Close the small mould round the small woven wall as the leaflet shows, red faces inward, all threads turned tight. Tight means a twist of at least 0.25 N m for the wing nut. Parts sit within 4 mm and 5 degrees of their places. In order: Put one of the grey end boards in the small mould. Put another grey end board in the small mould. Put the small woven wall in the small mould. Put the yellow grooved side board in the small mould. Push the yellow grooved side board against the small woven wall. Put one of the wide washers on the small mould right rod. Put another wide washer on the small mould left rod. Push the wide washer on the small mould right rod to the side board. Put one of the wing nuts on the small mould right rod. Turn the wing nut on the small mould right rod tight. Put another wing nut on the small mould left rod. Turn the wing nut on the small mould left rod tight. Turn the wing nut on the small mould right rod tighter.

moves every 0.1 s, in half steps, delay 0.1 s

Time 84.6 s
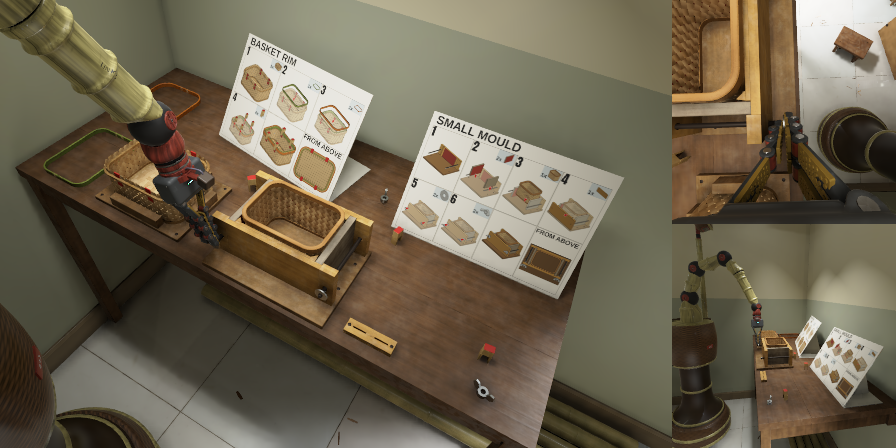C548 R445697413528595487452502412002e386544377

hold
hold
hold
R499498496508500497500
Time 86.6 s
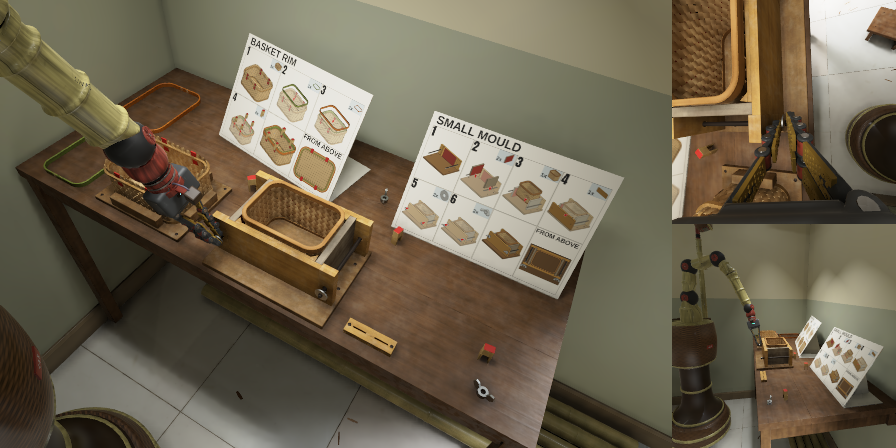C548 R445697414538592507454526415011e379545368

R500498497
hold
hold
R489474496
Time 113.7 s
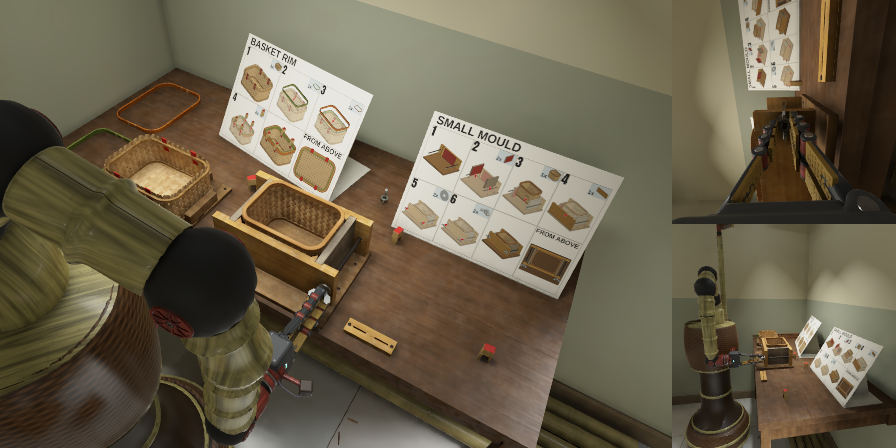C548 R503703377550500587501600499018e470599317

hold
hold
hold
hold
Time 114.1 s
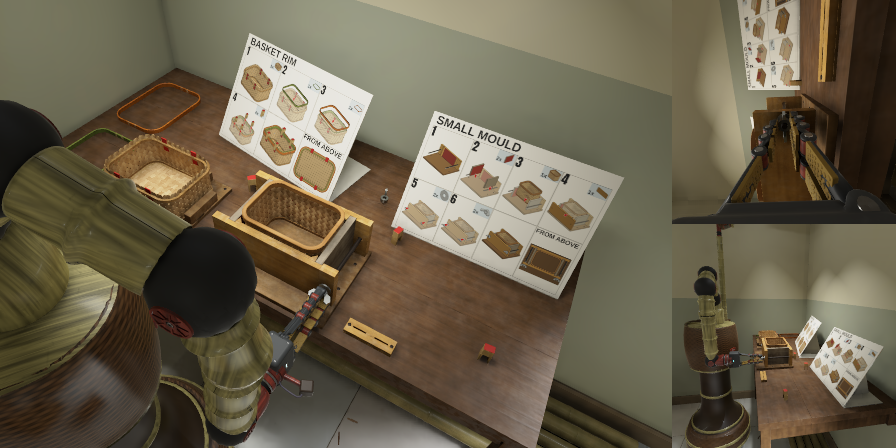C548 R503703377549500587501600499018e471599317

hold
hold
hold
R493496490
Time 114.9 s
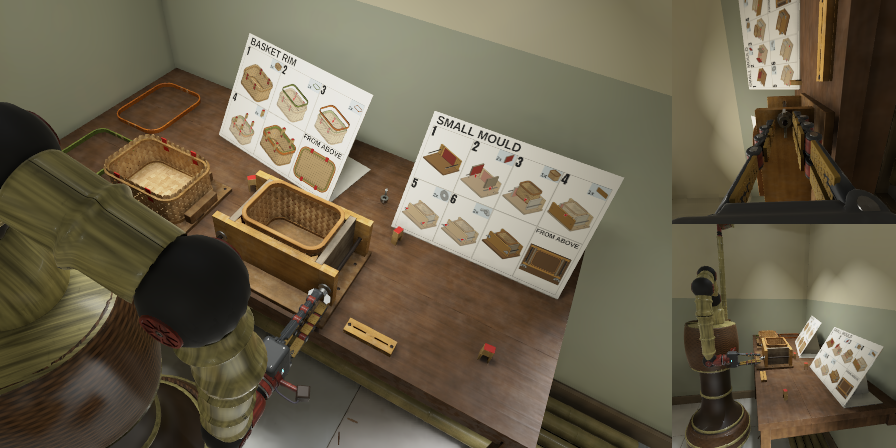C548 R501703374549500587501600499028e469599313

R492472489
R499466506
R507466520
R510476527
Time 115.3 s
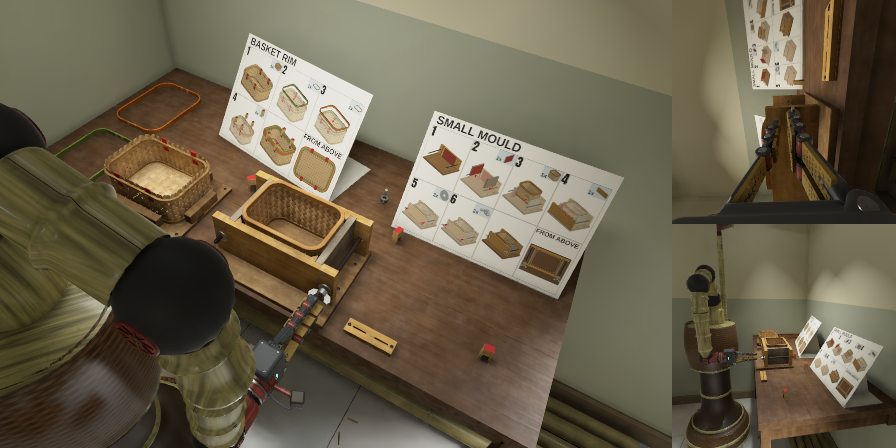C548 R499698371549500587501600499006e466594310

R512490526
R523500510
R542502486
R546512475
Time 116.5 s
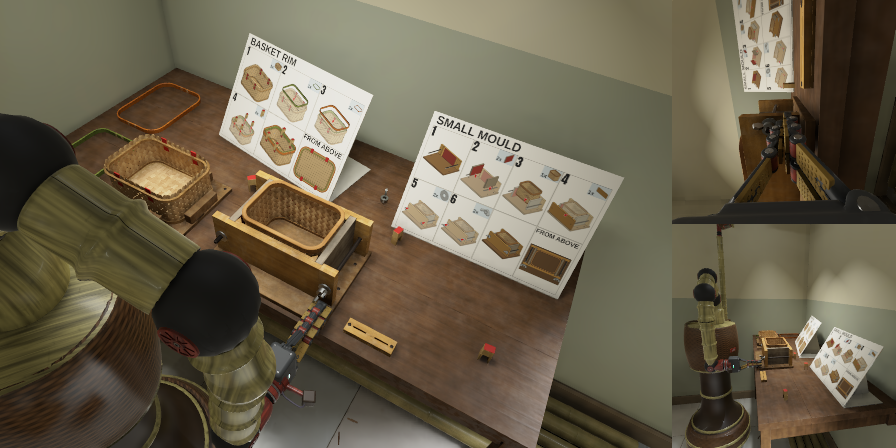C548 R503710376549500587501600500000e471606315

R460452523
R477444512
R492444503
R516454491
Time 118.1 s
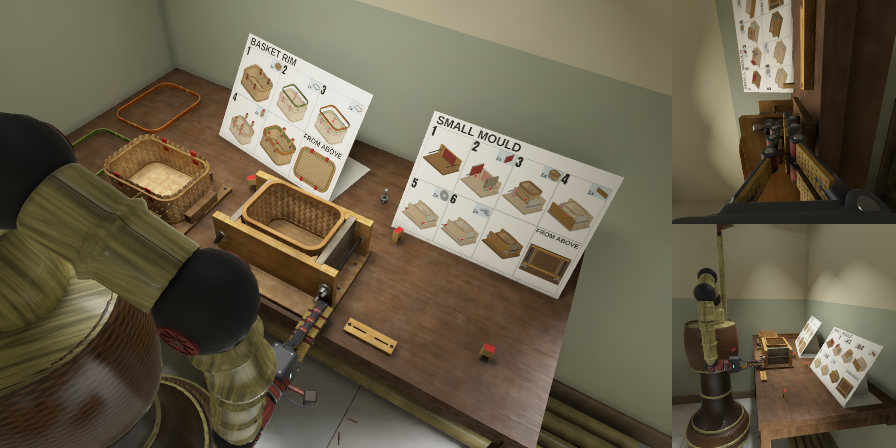C548 R503710376549500587501600500000e471606316

R454456525
R472444516
R492442506
R514452492
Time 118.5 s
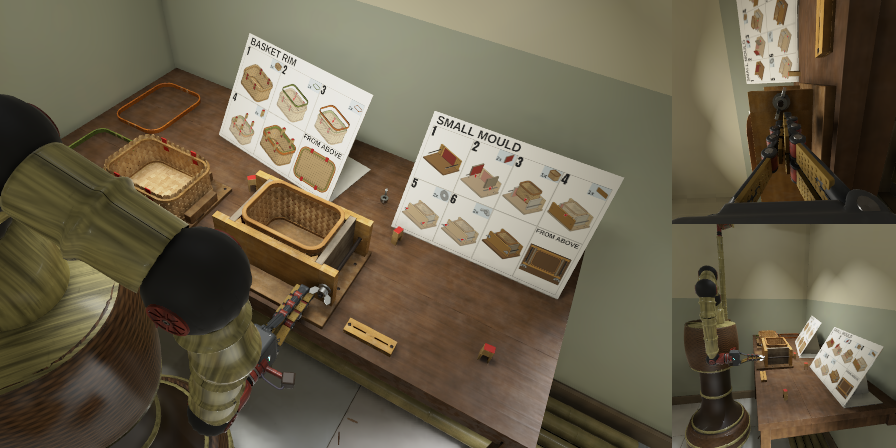C548 R494703381550500587501600499000e469599318

R533466480
R553482470
R567494462
R564506465
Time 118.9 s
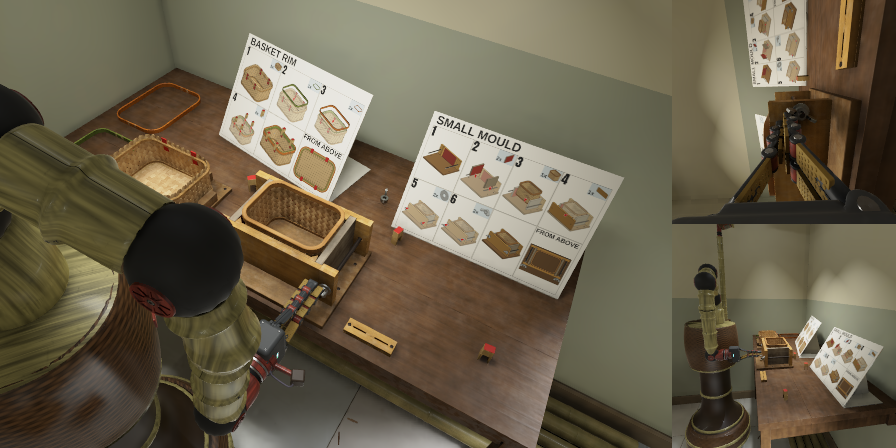C548 R501696378549500587501600499000e468592317

R540522477
R514538492
R492552503
R477552512
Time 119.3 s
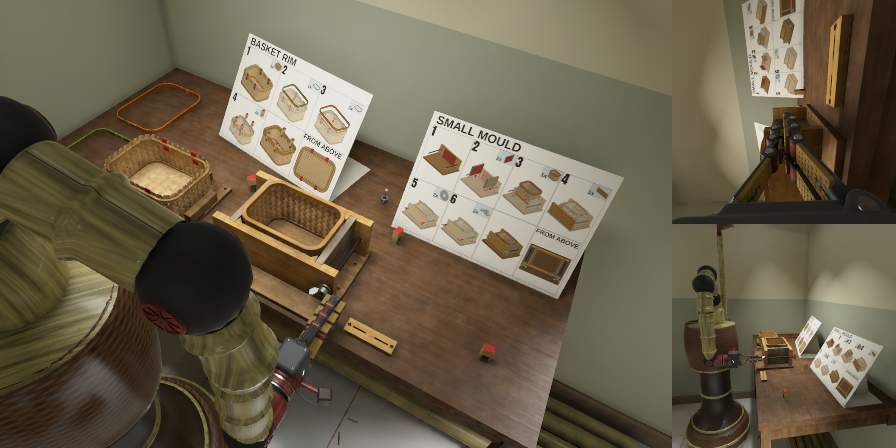C548 R510701372549500587501600500000e470597315

R461544522
R450524527
R442504533
R446478531
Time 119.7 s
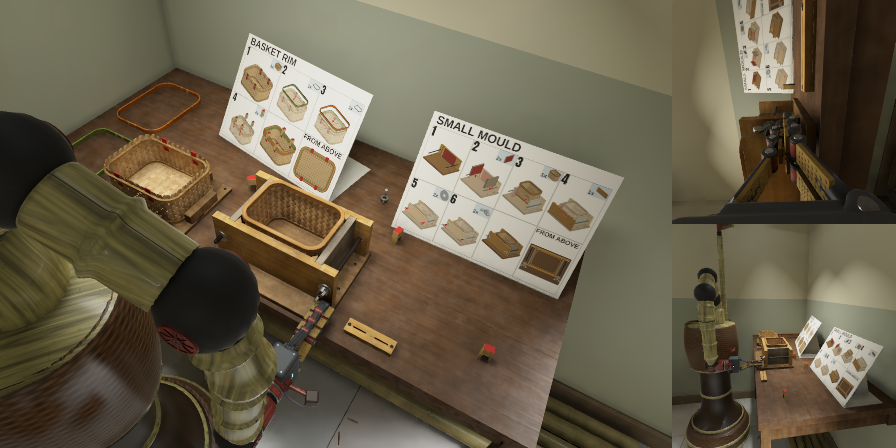C548 R504710376549500587501600500000e470606316

R452458526
R470444517
R488440507
R511450494
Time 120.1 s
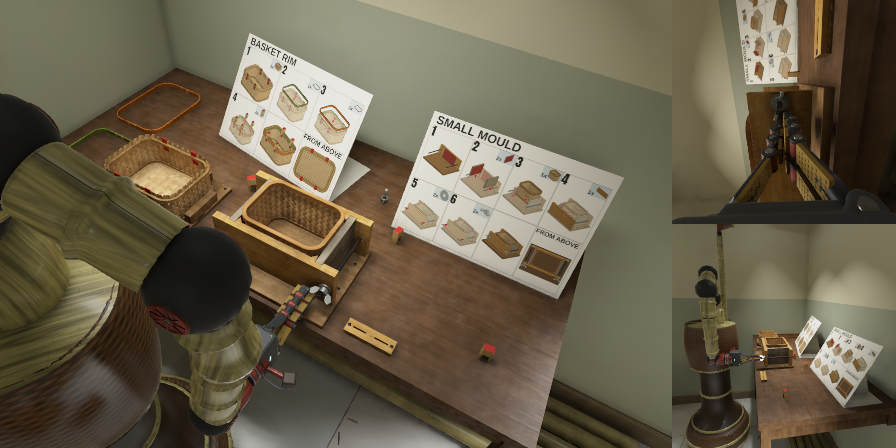C548 R495703382550500587501600499000e468599318

R534464479
R554480469
R567492462e514498485
R562506466e521512484
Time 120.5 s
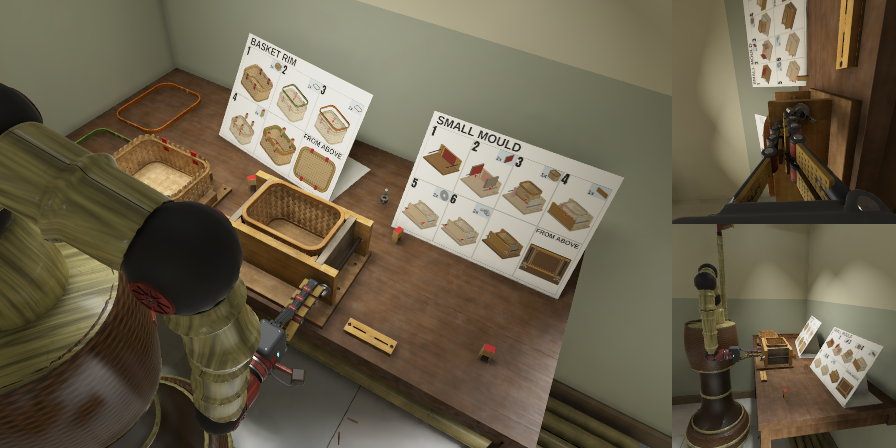C548 R501696378549500587501600499000e468592318

R540520477
R516536491
R498548501
R480552513
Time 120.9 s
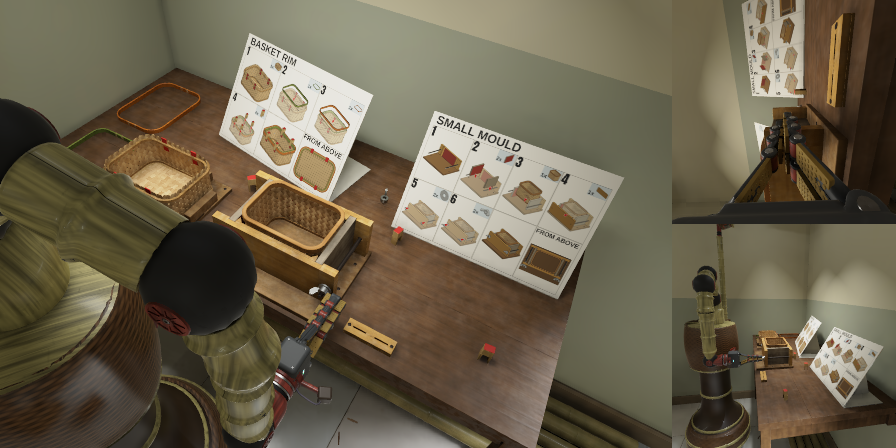C548 R511700373549500587501600500000e471596315

R463546520
R450530527
R442508533
R452494526
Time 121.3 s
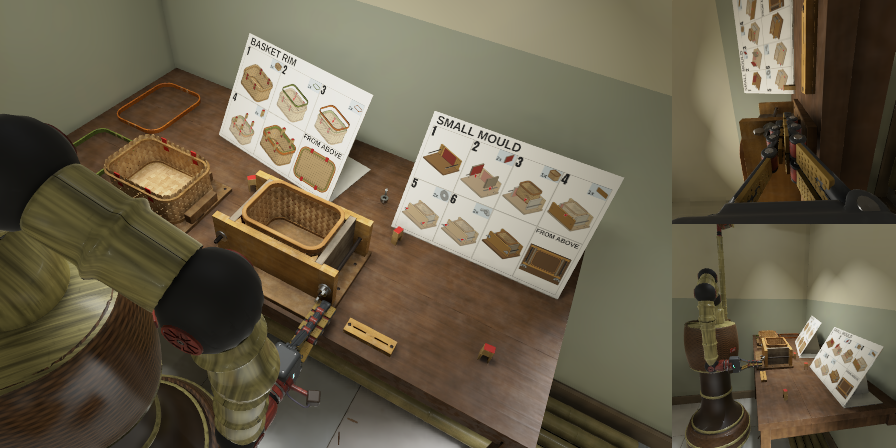C548 R506710375549500587501600500000e472606316

R474492515
hold
hold
hold
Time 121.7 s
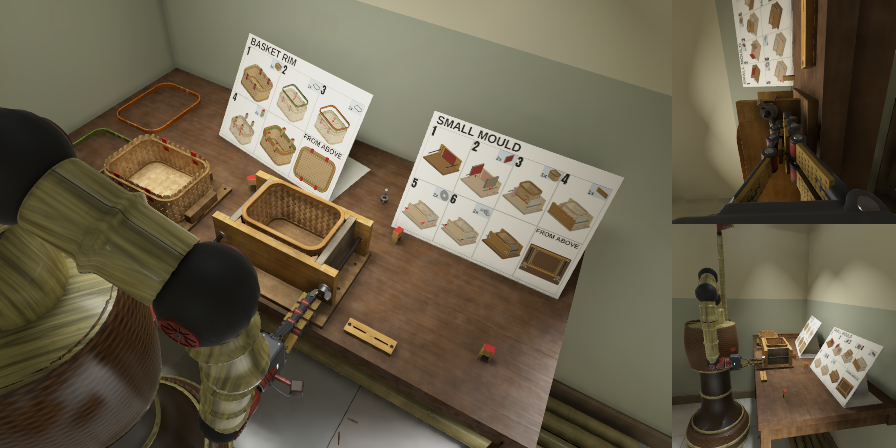C548 R498710380550500587501600499000e471606317

hold
R486496481
R475488464500500500531
R479456466
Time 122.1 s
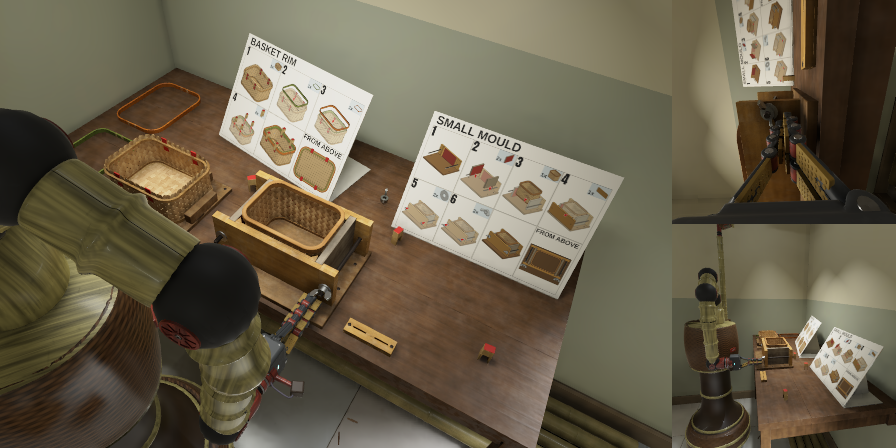C548 R498710378549500587501600499000e470606315

R490420483
R497392500
R506382508497498502500
R531390524490500510500
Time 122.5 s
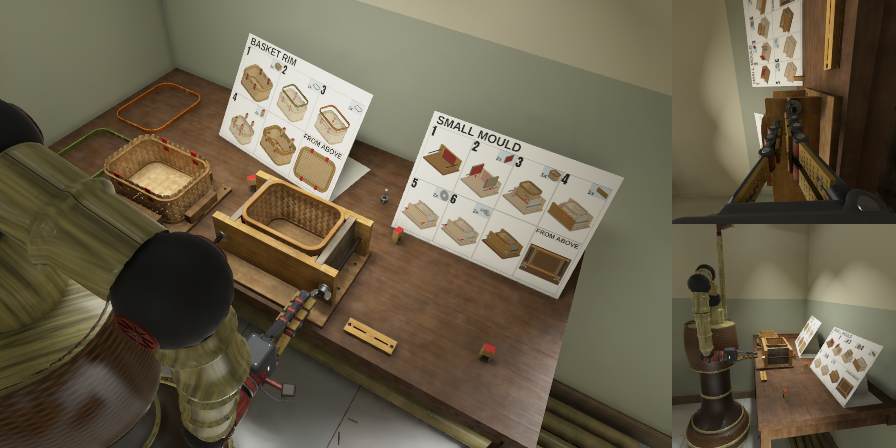C548 R495695374550501587501600499007e465591312

R558408544483502520500
R576438565474504529500
R583462578471508534500
R584480585469514536500
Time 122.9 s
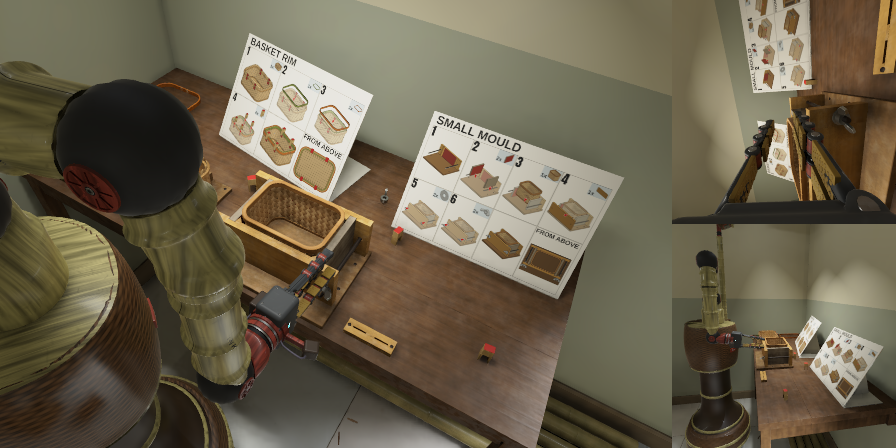C548 R507677382550519585486598486031e460560328

R582492589466520535500
R578500594465526534500
R572502596465530534500
R567502600465536534500
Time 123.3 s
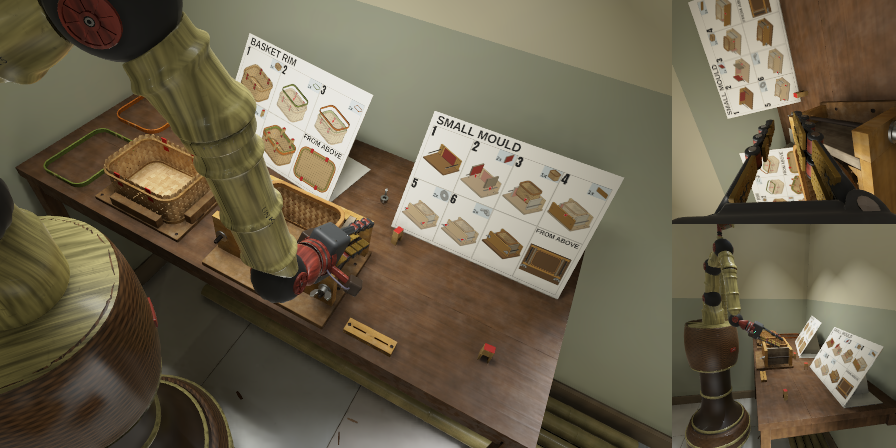C548 R525675401552551569459585468031e453542353

R561498602466542531500
R547498592469542526500
R533496578476538521500
R527496572480536520500
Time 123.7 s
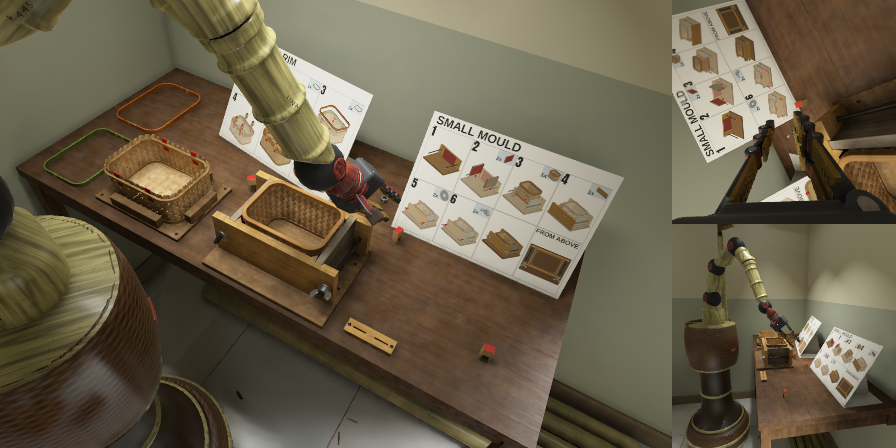C548 R538675420553573543435567465031e447536375

R526492585482544526500
R525486604481554532500
R521482612485556536500
R514482609492554539500
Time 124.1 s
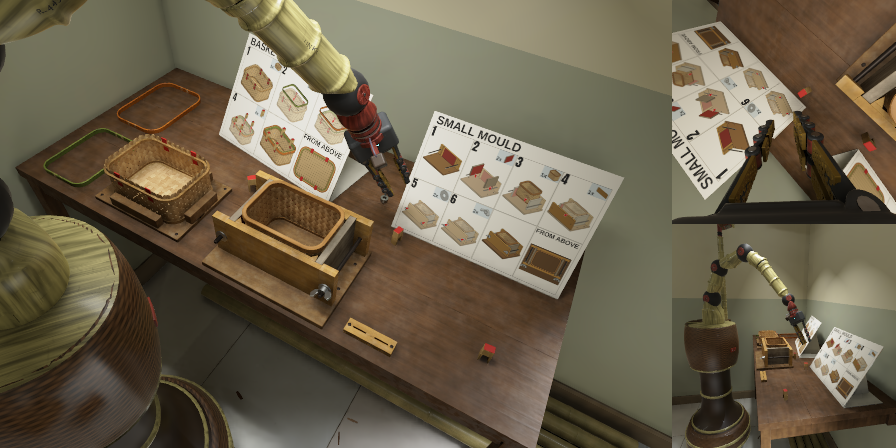C548 R545673441545589511413546484031e446544392

R504488599500548540500
R500498590506544538500
R497524570507534532500
R496572535506518518500
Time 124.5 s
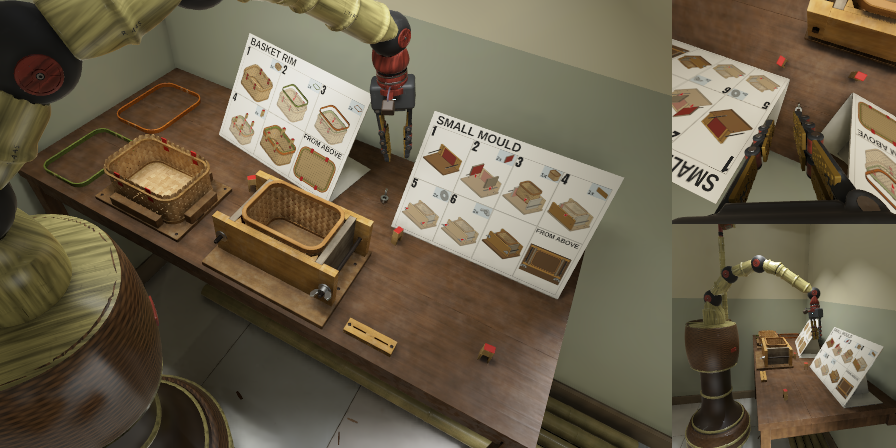C548 R547672465518598496403519518031e457560409

R498610504
R498614491
R500592490
R498568491
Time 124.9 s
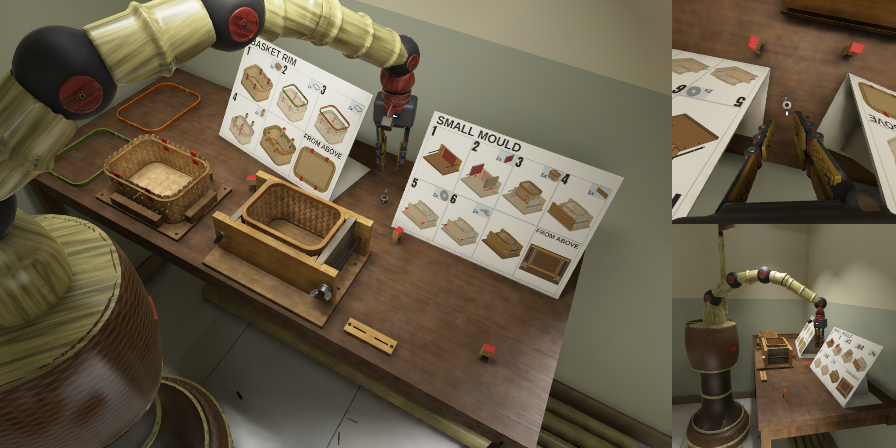C548 R547691470510599497404510526031e463576414

R500540493
R500516493
Re507532502
R499496496500500500500
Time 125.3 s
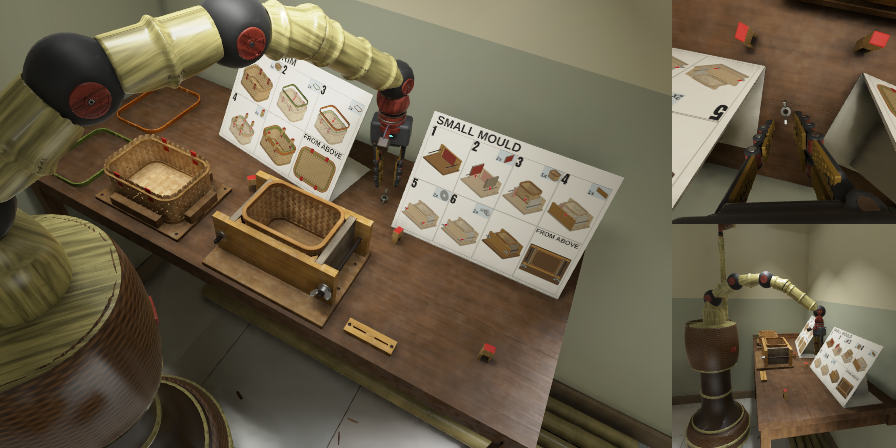C548 R547701470510599497404510526031e465582415

hold
hold
hold
hold
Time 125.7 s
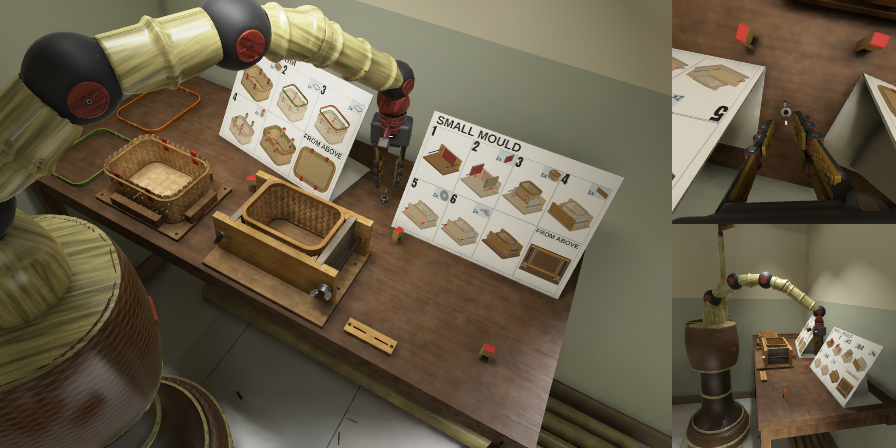C548 R547701469510599497404510526031e465583415

R500496493
hold
hold
hold
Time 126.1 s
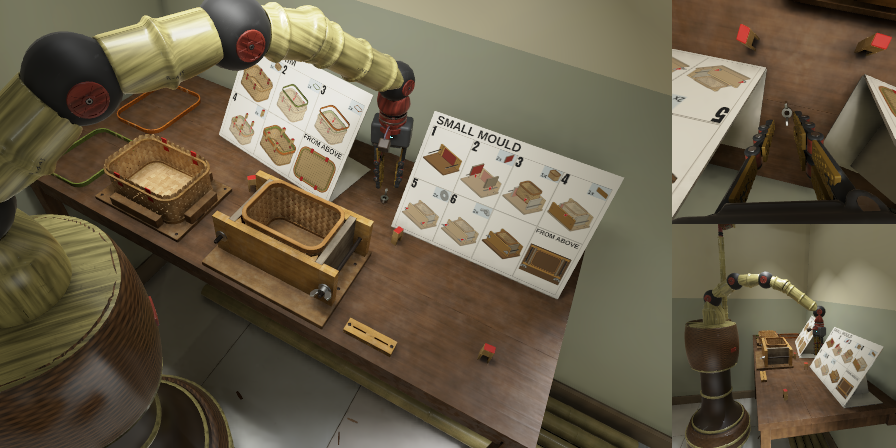C548 R547701469510599497404510526031e465583415

R494514492
R490532487500498500500
R492544486
R498540491
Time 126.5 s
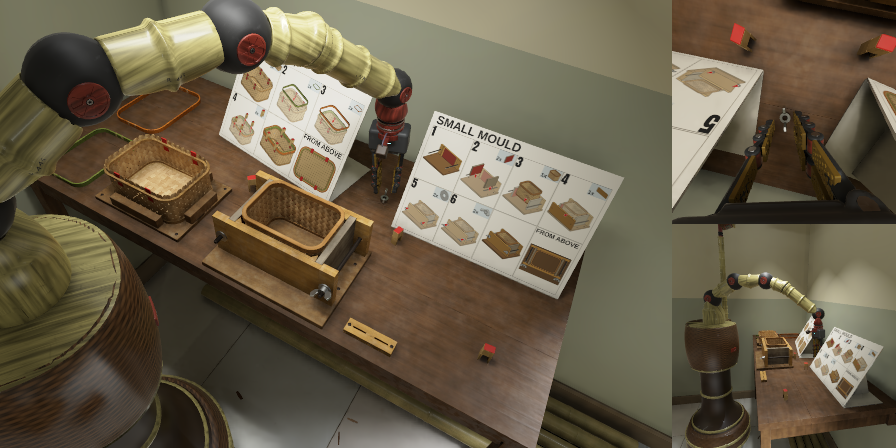C548 R546706468510599497404510525031e465584415

R501532494
R499522496
R500508497
hold
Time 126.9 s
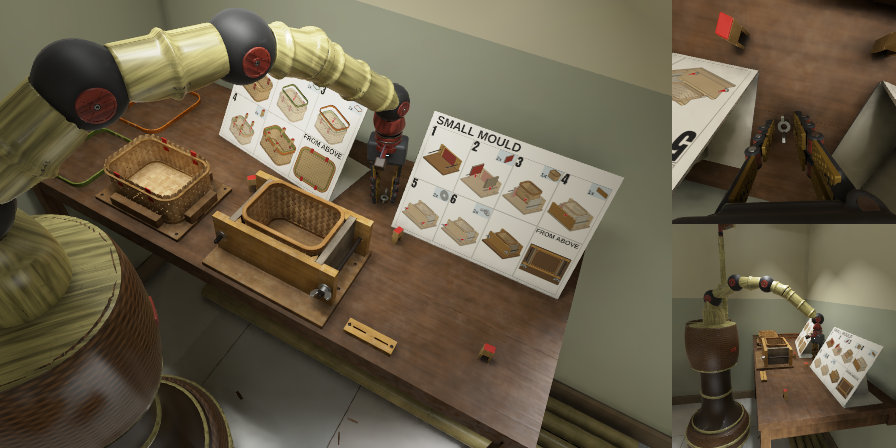C548 R546714467510599497404510525031e466589415

hold
R498496497500500500469
hold
hold
hold
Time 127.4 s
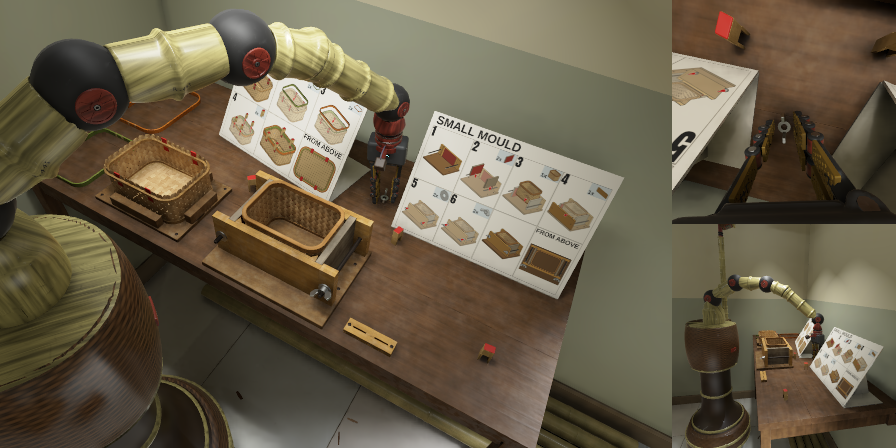C548 R546714467510599497404510525030e466590415

hold
hold
hold
hold
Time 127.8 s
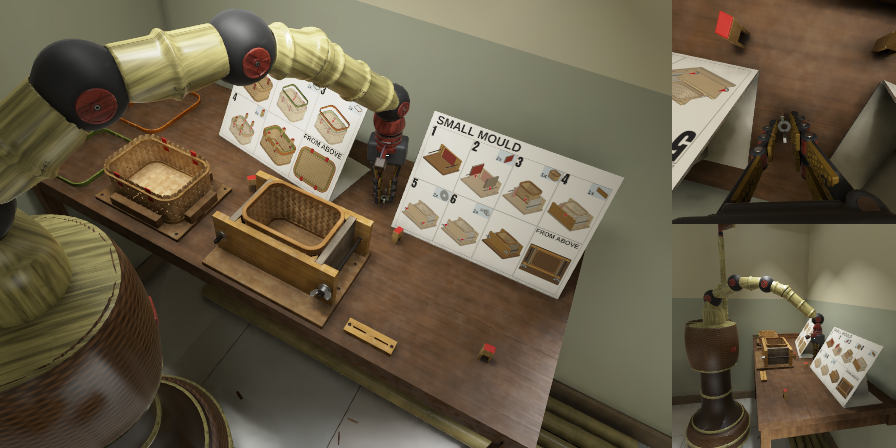C548 R546714467510599497404510525019e466589415

hold
hold
R499474498
R499448498
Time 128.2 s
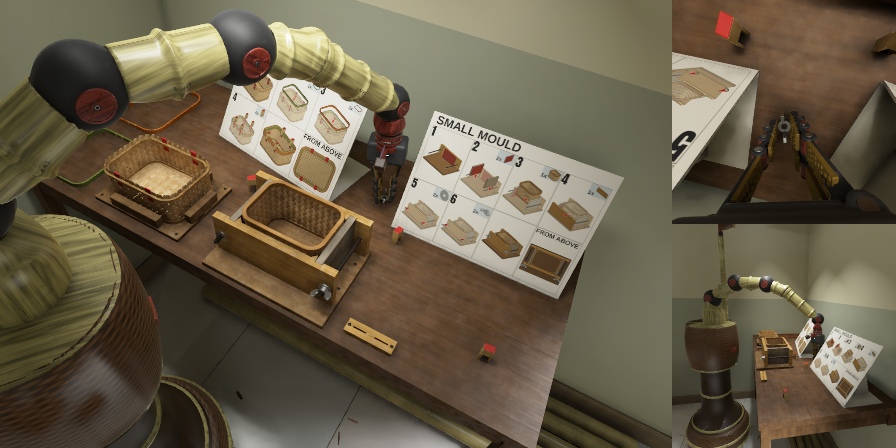C548 R546714467510599497404510525018e466589415

R500414497
R496396495500500500500
R500382497
R499380498
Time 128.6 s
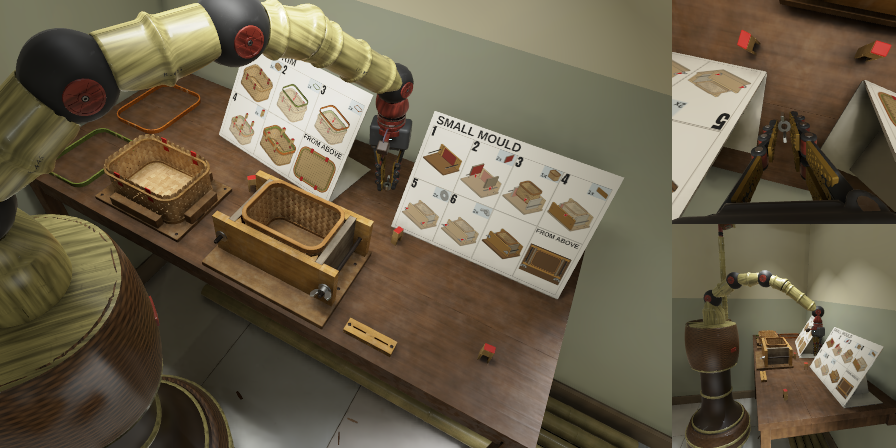C548 R546698467511599498404511525018e464579413

R499388498
R498404497
R499430496
R500452497
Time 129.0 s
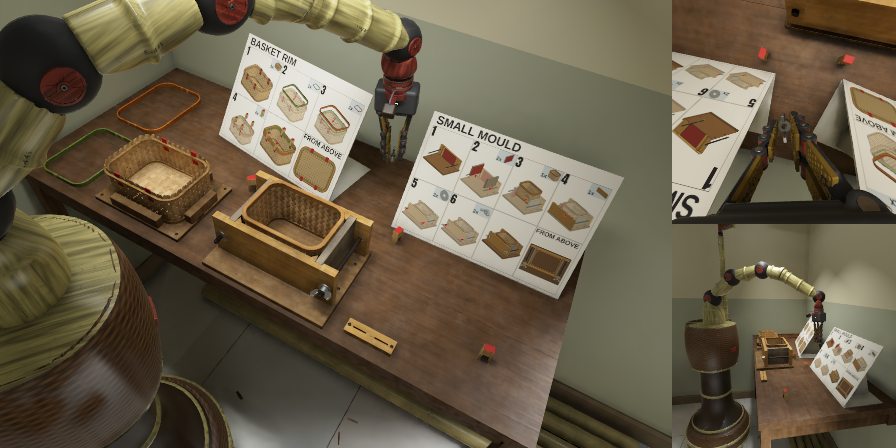C548 R546676467511599497404511525018e460566410

R499476498
hold
hold
hold
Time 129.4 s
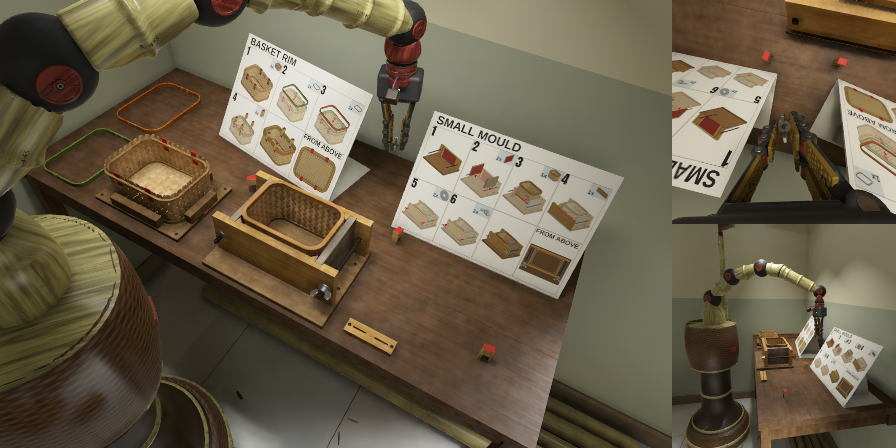C548 R546670467510599497404511525018e459564410

hold
B493502500
R499496496 B481505500
B467508500
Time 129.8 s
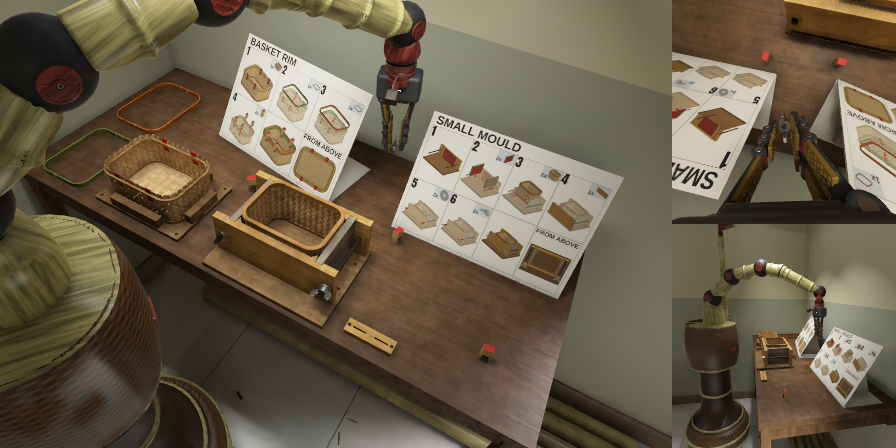C548 R545670467510599497404510525018e458564410

B455510500
B446512500
B441514500
B440514500
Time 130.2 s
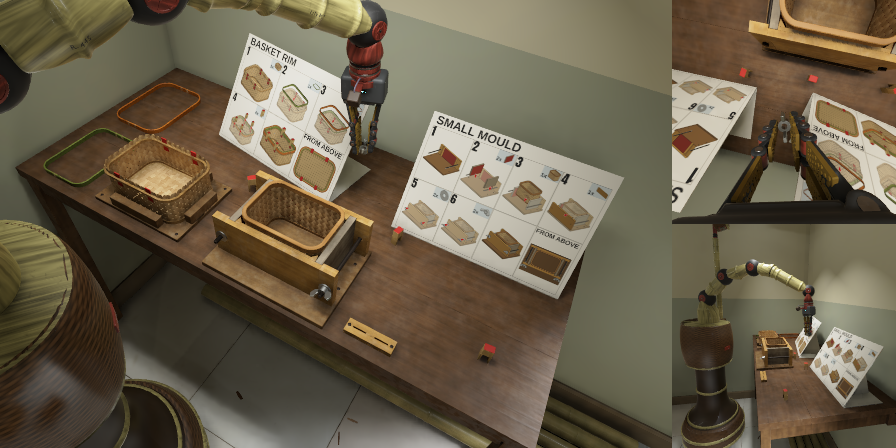C548 R524669462511599497404511525018e439562405

B443514501
B450512501
B459510500
B471507500
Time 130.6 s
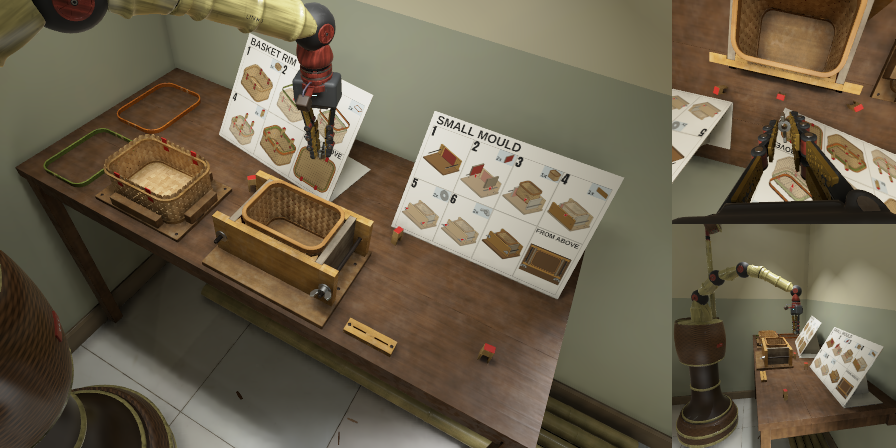C548 R501669457511599497404511525018e416564400

B485504500
hold
hold
hold
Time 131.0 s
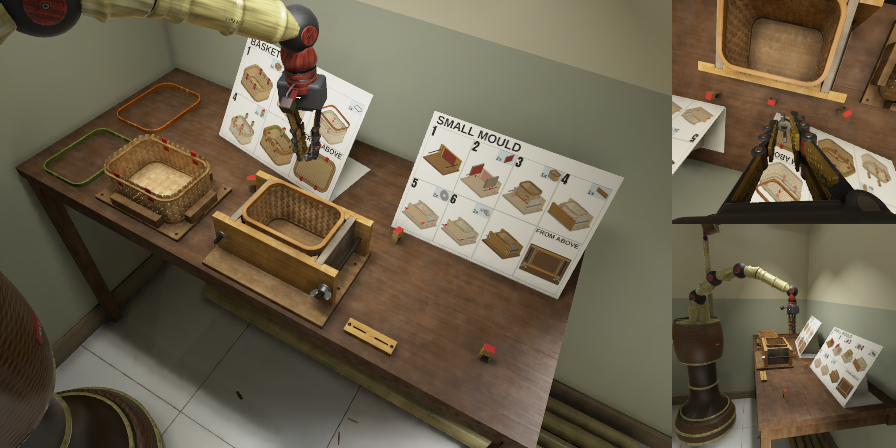C548 R496670455510599497404511525018e409565398

hold
hold
hold
hold
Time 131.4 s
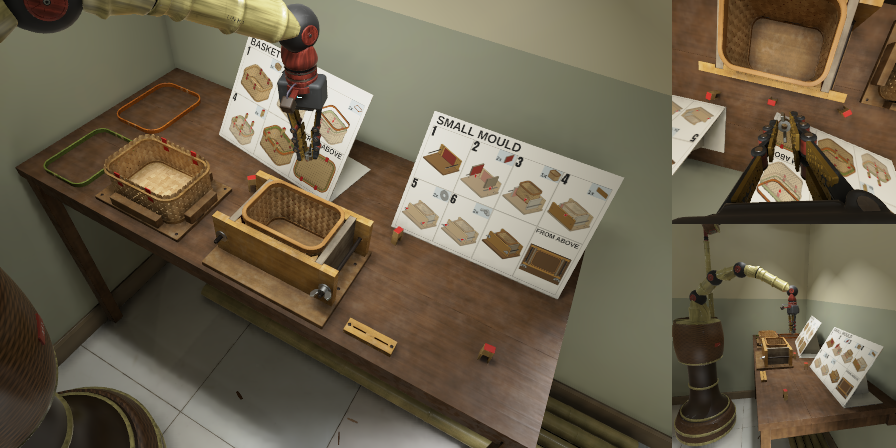C548 R495669455510599497404511525018e408564398

hold
hold
R498496494499498498500
R497496482498488491500
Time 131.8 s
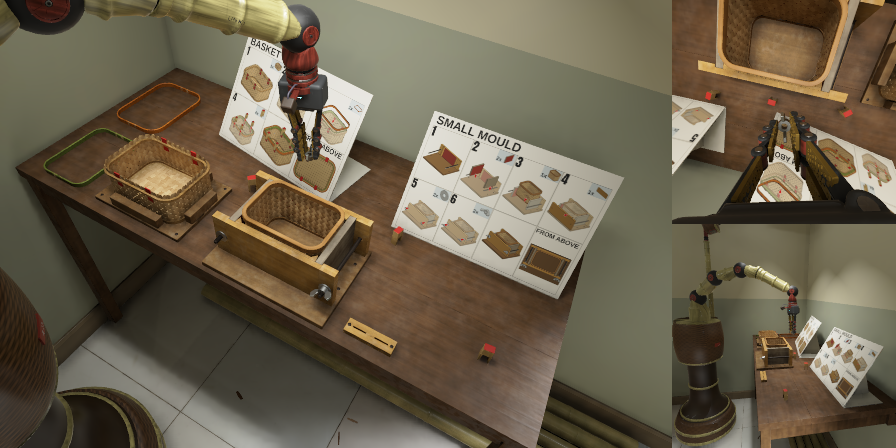C548 R496670455510599497404511525018e408564398

R496500468498474484500
R494500449495456474500
R494502435492442466500
R490502427494434462500
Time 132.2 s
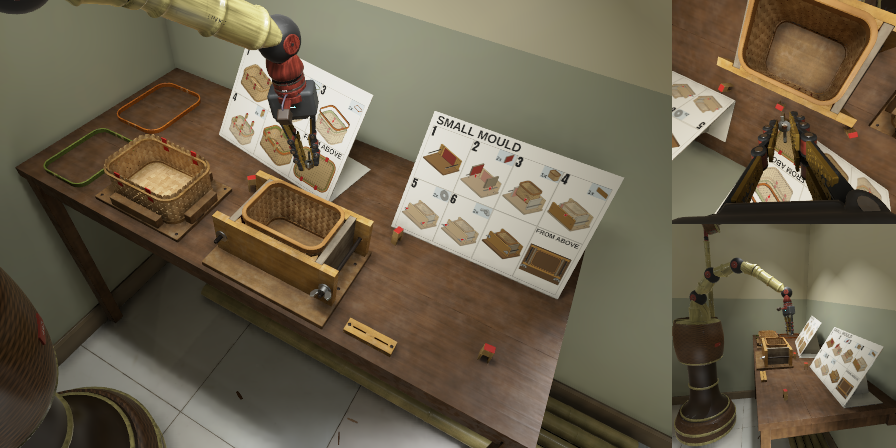C548 R495671448525597499403525500018e403556394

R487502422497430462500
R481500422501428464500
R475498426505432466500
R478496447505452476500
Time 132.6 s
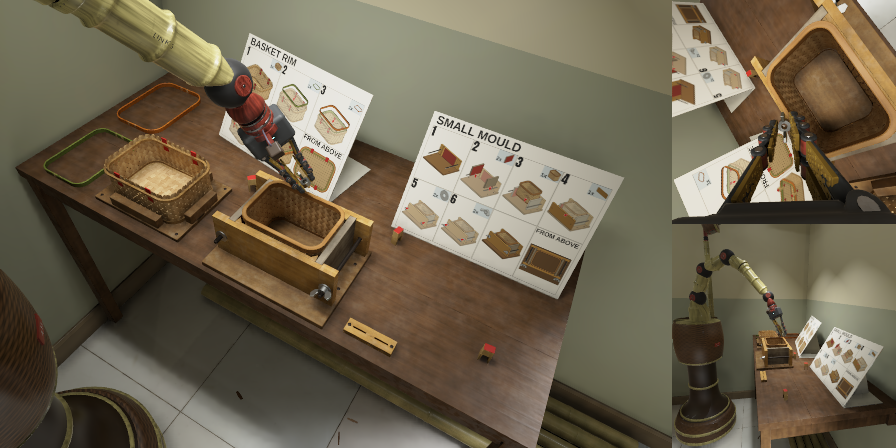C548 R492672432547586517426550454018e393543380

R486494468505474486500
R491496482503484490500
R490498483504484492500
R486496481504484492500
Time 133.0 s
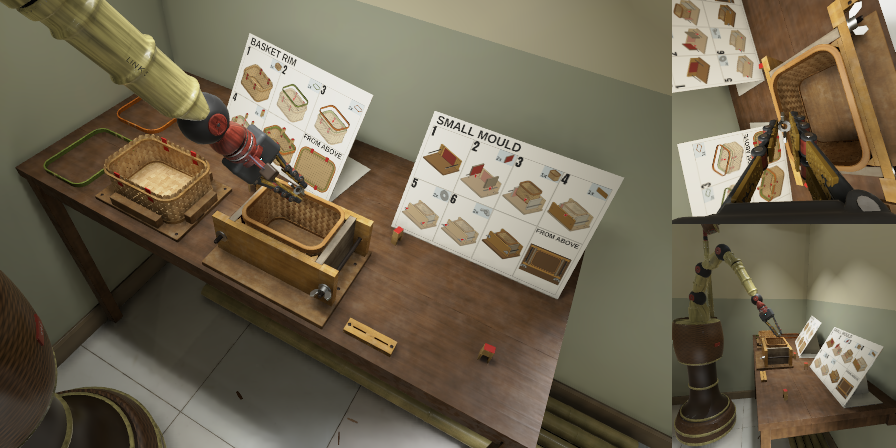C548 R489671426551581529442558443018e393536373

R483496478507484492500
R485494476506484491500
R484496475507482490500
R466498455512468479500
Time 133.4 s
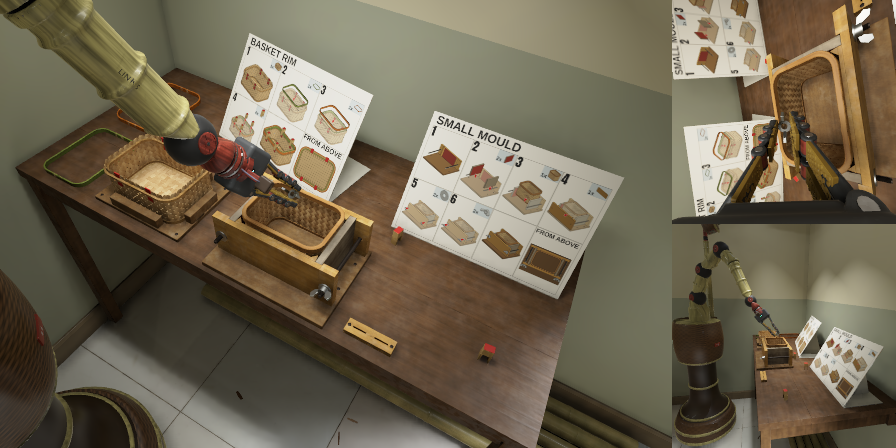C548 R486671421552575540455564438018e394533369

R442500433518452467500
R421510422524448459500
R411526424526452455500
R407550440525460454500
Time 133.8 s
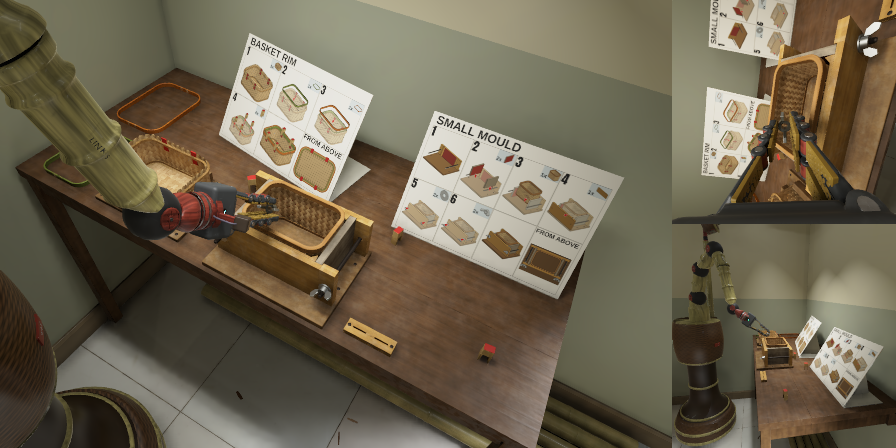C548 R473673408551555566493579439018e398535357

R408568457525468454500
R410580470525478454500
R409584478525486454500
R409584486521492454500
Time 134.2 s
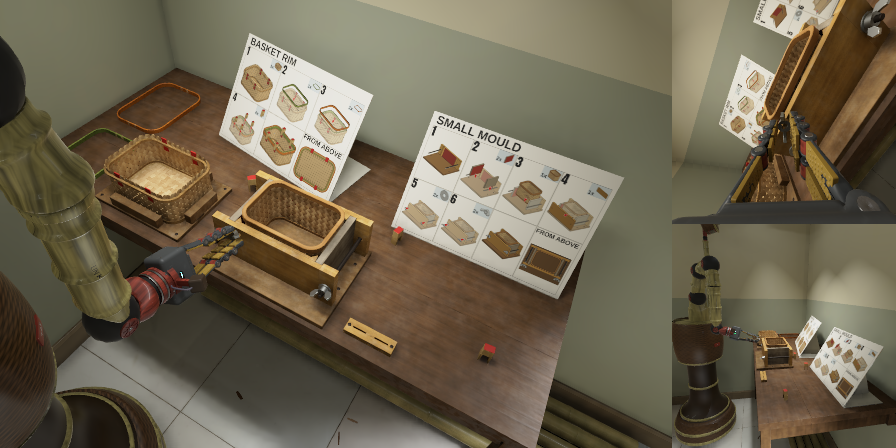C548 R454688400549525584533584456018e415561343

R420576493519496458500
R451556512513498470500
R483534528505500484500
R498514524
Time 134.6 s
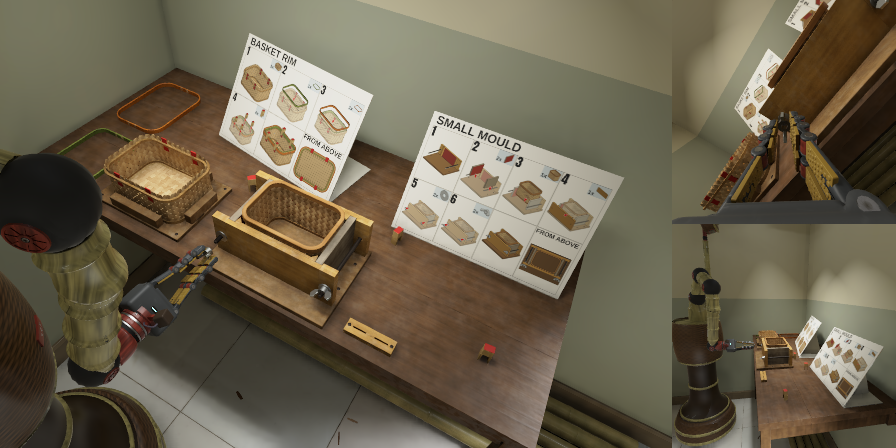C548 R441702400549501587555577468018e424597339

R497504510
Re552514506
Re552516503
Re551516504
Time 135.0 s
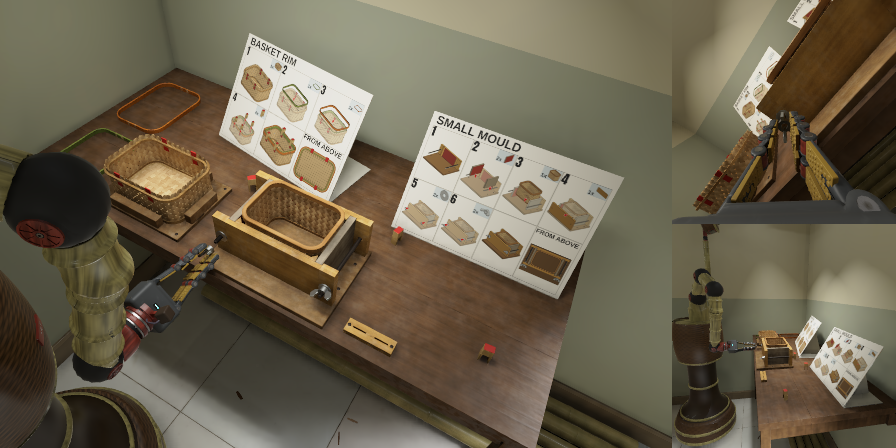C548 R441703402550501587556576467018e424600343

Re551516504
R498498501502500499500
R497498502
hold
hold
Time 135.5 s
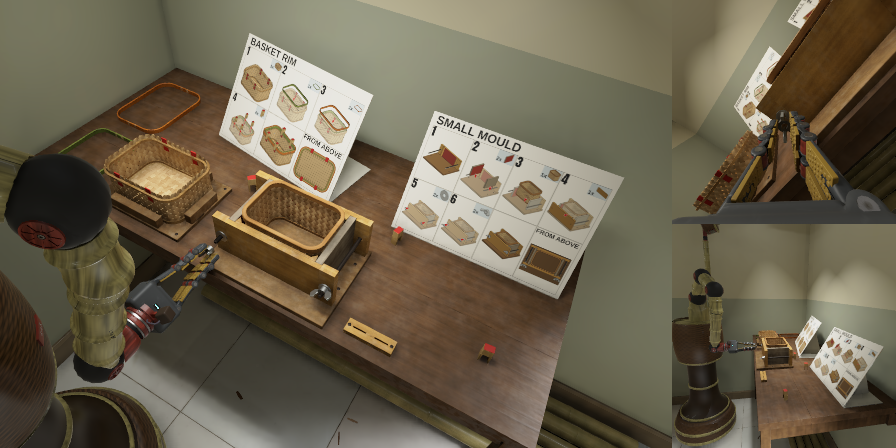C548 R441703402549500587556576468018e424601343

Re550510507
Re550510507
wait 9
R500496507503494498500
R505494514506488498500
R508496517508488504500
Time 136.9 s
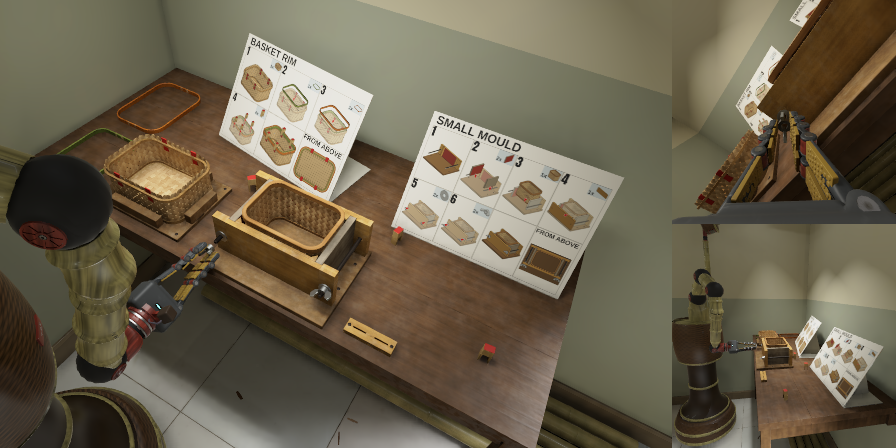C548 R441703403548499588557576469018e425601343

R506496515510494510500
R505496514511498514500
R504496512509500516500
R502498509
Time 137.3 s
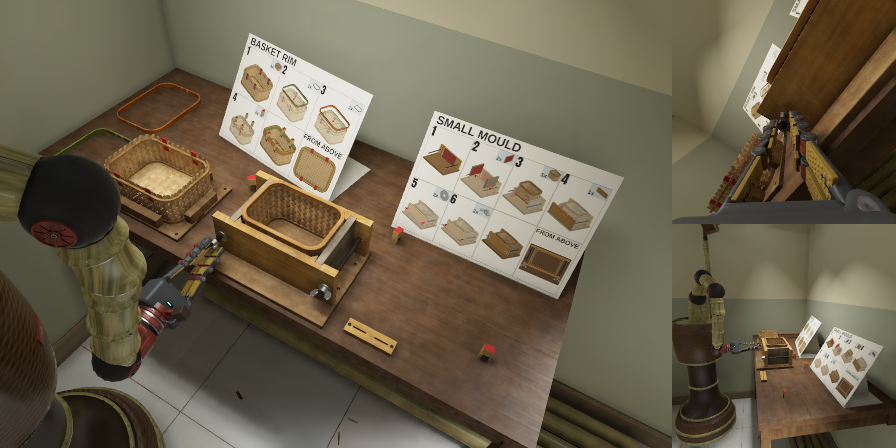C548 R443703407543495590552583479018e426603345

R500498503502500503500
hold
hold
R502496506506500511500
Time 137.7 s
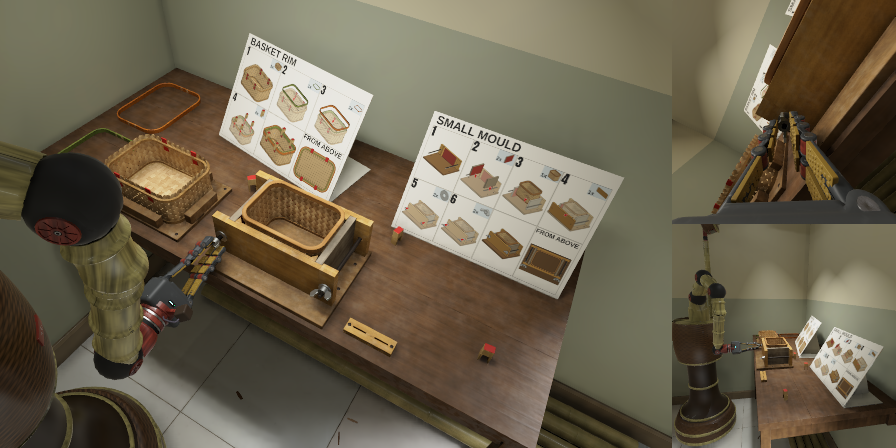C548 R443703408544495590550584480018e426603346

R504496512512500523500
R506498515517500530500
R504498512521500534500
R502498506524500539500
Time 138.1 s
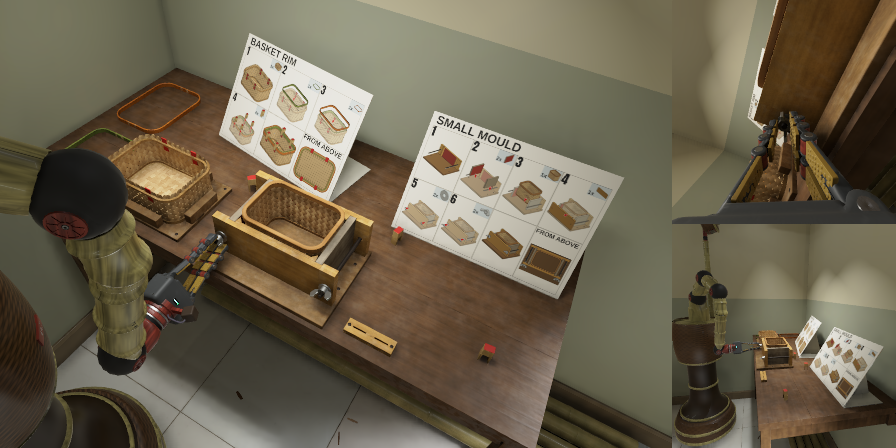C548 R445703410544494589534593489018e426604349

R502498506524500542500
R502496506521500534500
R501496504514500525500
R501496504507500512500
